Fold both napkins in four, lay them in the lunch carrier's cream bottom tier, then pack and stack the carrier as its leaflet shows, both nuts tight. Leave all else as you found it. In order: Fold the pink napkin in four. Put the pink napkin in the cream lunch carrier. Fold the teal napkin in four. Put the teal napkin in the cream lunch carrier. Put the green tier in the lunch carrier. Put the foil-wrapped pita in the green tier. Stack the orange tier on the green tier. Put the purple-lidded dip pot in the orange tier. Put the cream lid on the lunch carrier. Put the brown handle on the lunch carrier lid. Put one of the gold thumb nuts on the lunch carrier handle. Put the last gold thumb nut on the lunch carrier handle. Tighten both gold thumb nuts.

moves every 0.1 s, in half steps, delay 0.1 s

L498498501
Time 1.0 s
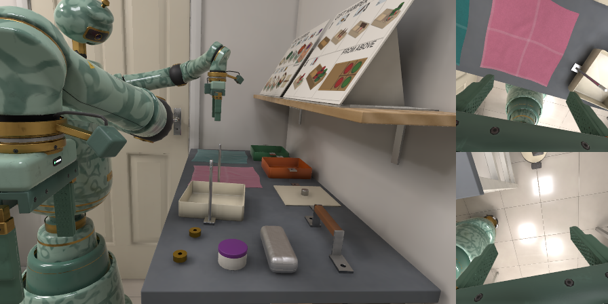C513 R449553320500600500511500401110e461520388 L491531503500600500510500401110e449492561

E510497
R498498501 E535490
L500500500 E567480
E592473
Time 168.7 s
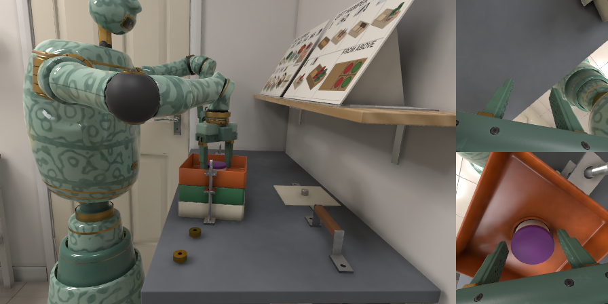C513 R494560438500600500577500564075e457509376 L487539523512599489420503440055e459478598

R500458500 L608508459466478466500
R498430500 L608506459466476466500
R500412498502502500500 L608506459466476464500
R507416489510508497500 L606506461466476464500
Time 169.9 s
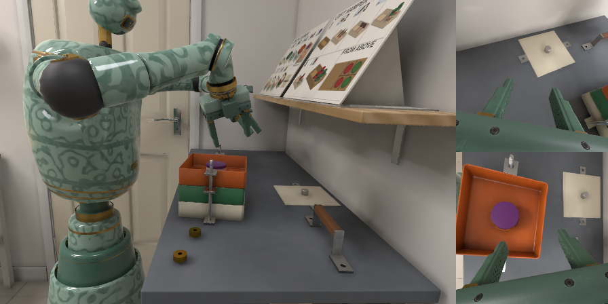C513 R505536426523588541592467519075e440506360 L529543506560570460445500417055e467498595

R530494466535530488500
R518496477524522492500
R511496487514514495500
hold
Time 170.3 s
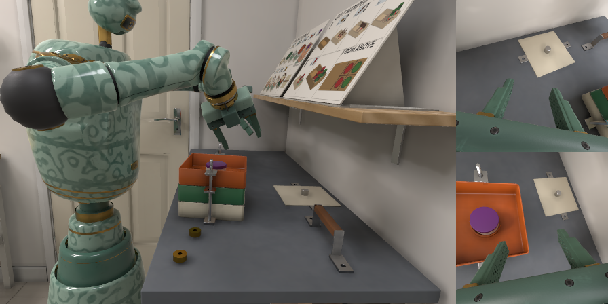C513 R511535420538576552591460492075e430510355 L529543506560570460445500417055e467498595

R500498498
hold
hold
hold
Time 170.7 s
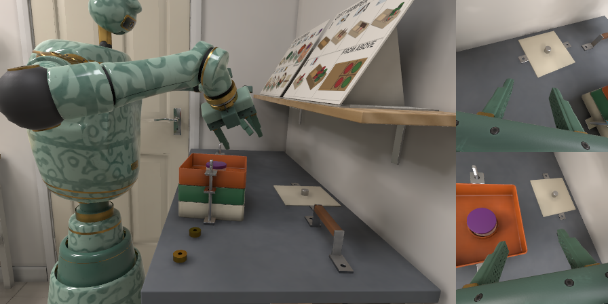C513 R511535419540575553591459490075e428510355 L529543506560570460445500417055e467498595

R500500502502500500500 B500493502
B501482507
B501470511
R500500492500500500500 B502460515
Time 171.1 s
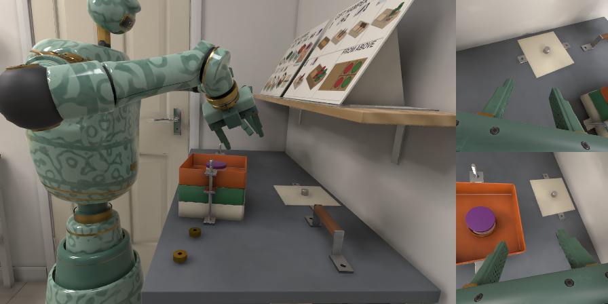C513 R512534417539575554591459491075e429510352 L528543504560569461446500416055e466498592

B502453517
B502449519
R498500500 B503448519
B503451518
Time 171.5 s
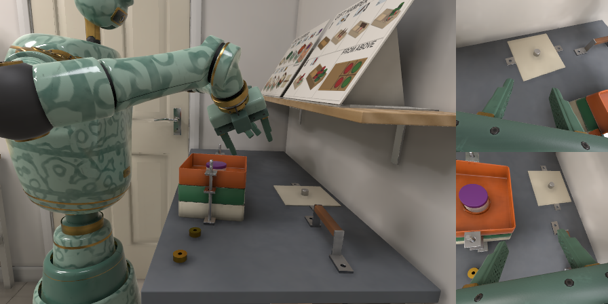C513 R515534403536575556591459496075e435510335 L527543490562570464450500413055e461498577

B502459515
B501468512
B501480507
L498498504
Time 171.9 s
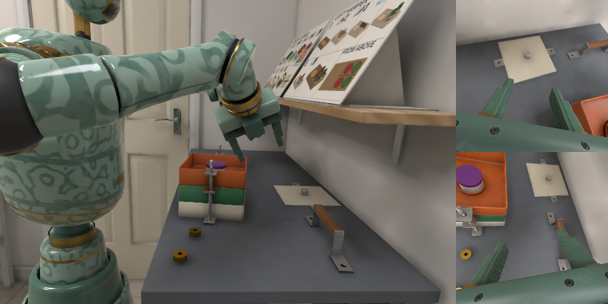C513 R518535392534575557591459499075e442510320 L527543480564570467454500411055e456498563

hold
hold
hold
hold
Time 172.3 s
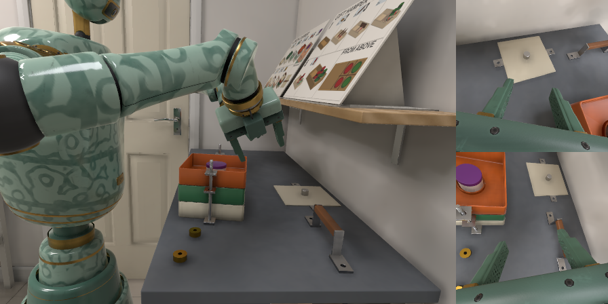C513 R518535392534575557591459500075e443510318 L527543480564570467454500411055e456498561

hold
hold
hold
hold
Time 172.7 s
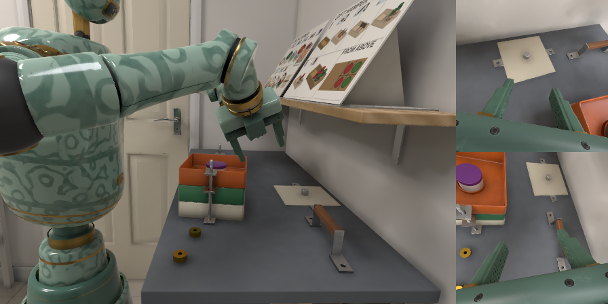C513 R518535392534575557591459500075e443510318 L527543480564570467454500411055e456498561

R512518500500500500475 L512512496
R528540501 L528526491
R548568502 L549544486
R560582500 L561556484
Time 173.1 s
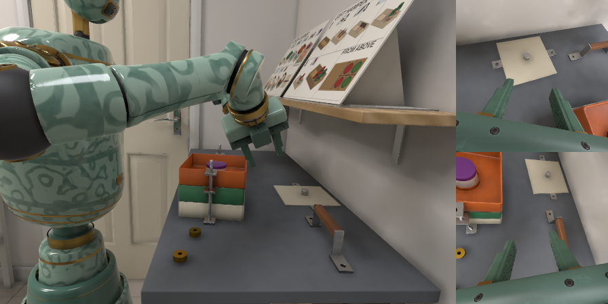C513 R522540392534575557591459500050e444512320 L531547478564570467454500411055e458499560

R564590499 L567564483
R568586501 L567564481
R574572501 L567560479500502498500
R578558501500502500500 L567558479
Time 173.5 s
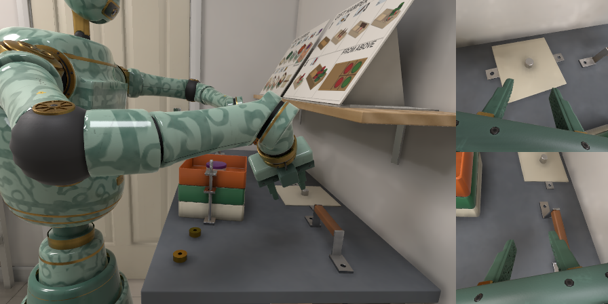C513 R536558392533575558591459500050e452521327 L545560474563570467454500411055e465507550

R584544503 L565554479
R584530503 L563550478e529524433
R568518503 L561546478
R550512502 L557540478
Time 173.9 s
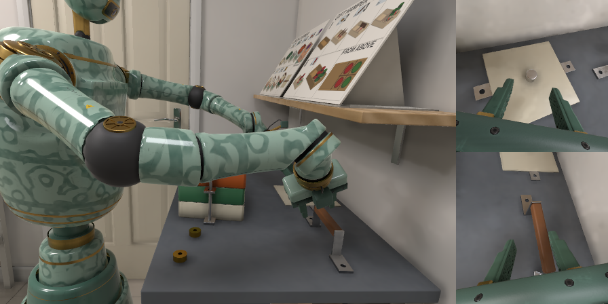C513 R554567393533575558592460500050e464526341 L559572469563570466453500412055e471513537

R526506501 L543532482
L531520487
L514508495
hold
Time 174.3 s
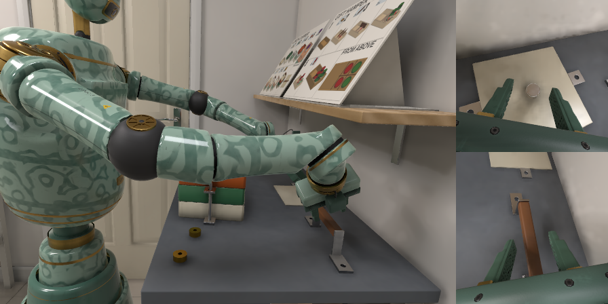C513 R558569393534575557591459499050e468526348 L567578465563570466453500412055e474518525

R500498500
hold
L500500500
L502512494
L504526488
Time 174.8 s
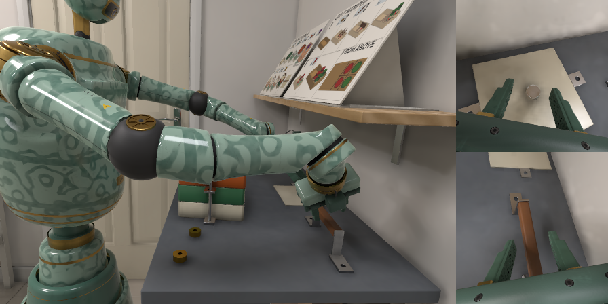C513 R558569393534575557591459499050e468526348 L567578465564569466453500412055e474518524

L508530488
L508526492
L504514496
R498498500
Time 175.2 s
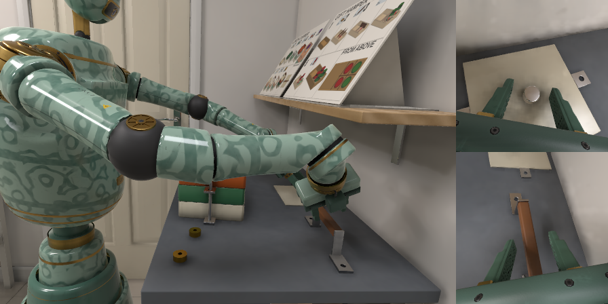C513 R559569393534575557591459499050e468526348 L569584463563570466453500412055e475522518

L500498500
hold
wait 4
L498498498
hold
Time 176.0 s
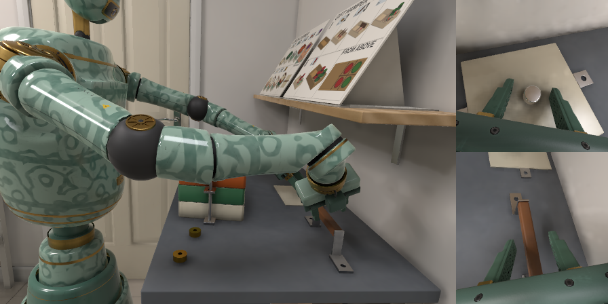C513 R558568393534575557591459499050e468526348 L569584463564569466453500412055e474523517

hold
hold
L500498500500500500460
L500498500500500500460
L498498500500500500460
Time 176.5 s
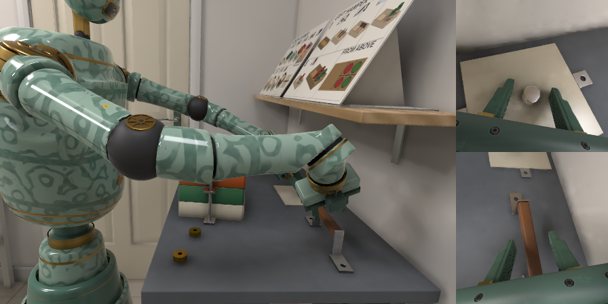C513 R558568393534575557591459499050e468526348 L569584463563569466453500412038e475523517

L498498502500500500477
hold
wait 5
L498486500
L494466500
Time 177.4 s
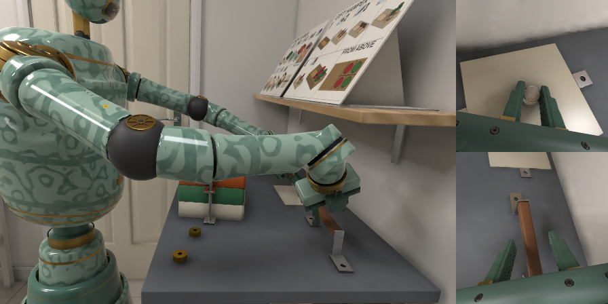C513 R558568393534575557591459499050e468526348 L569584463563570466453500412023e475523517

L478444499
L450432498
L432424495e491444574
L424416493e487442568
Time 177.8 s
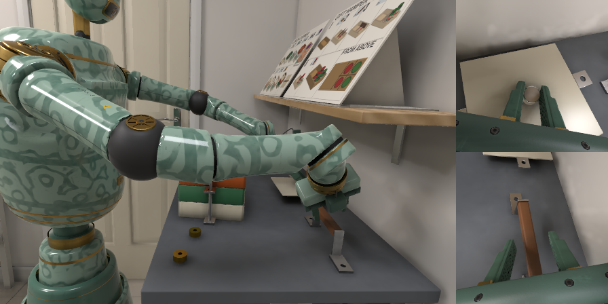C513 R559569393534575557591459499050e468526348 L564575463564569467453500412023e474517526

L432408491e488442554
L448400490500504500500e491442538
L459394486500506500500e491438526
L459392482500506502500e491438518
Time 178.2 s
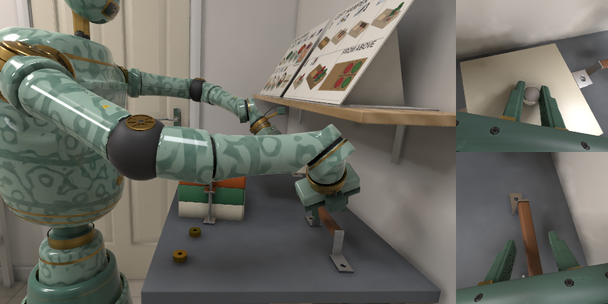C513 R558569393534575557591459499050e468526348 L551556462564569466453501412023e472504537

L447408476500506502500e489444516
L431442469500506500500e492462512
L421470463500506500500e494472506
L413492461500506500500
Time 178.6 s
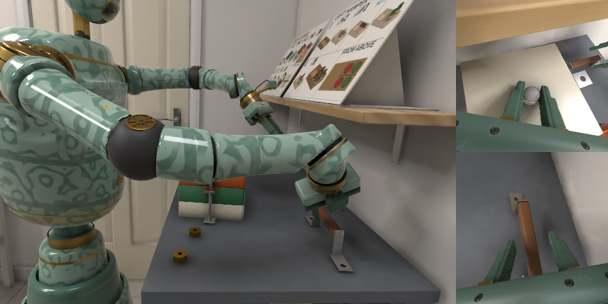C513 R558568393534575557591459499050e468526348 L540538457562569464449500414023e470493541

L412500459
L412504459500504502500
L412504457500506502500
L412504457500506500500
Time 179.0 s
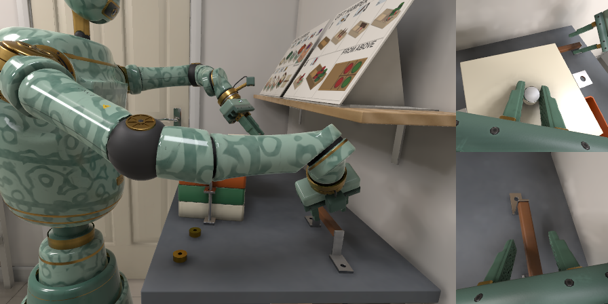C513 R558568393534575557591459499050e468526348 L522537449561569462447500415023e470491541

L412506457500504500500
L414504459500504500500
L425504465500504500500
L441502474500504500500e507484470
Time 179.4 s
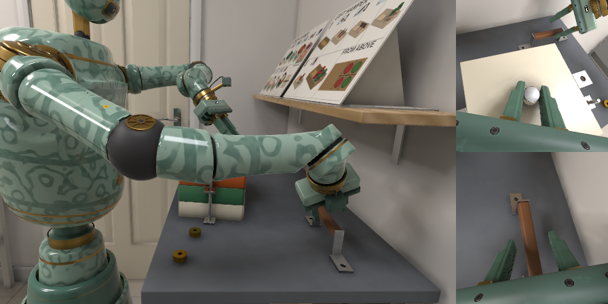C513 R558568393534575557591459499050e468526348 L504539441560569460444500417023e472490535

L465502483e505486480
L482500491e502494488
L494500498e502502498
hold
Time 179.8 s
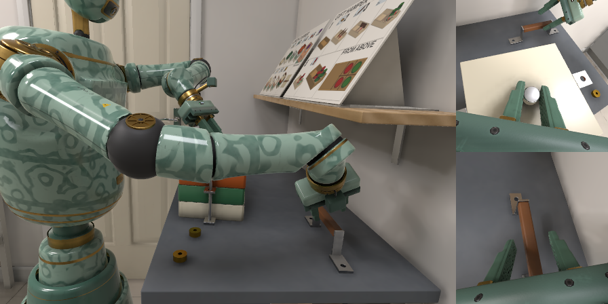C513 R558568393534575557591459499050e468525348 L496539437559569459443500418023e473488530

hold
hold
L498500500
L498506500
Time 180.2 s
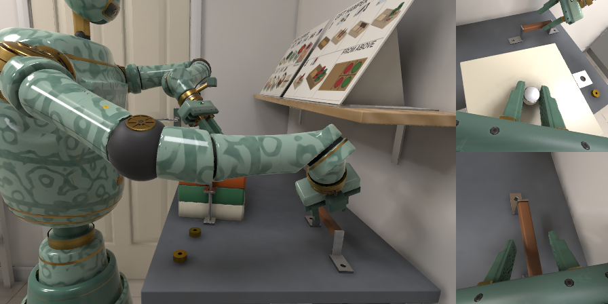C513 R558568393534575557591459499050e468526348 L496539437559569459443500418023e473488531

L496508498500502500500
L496510498
L496510498
L498510500
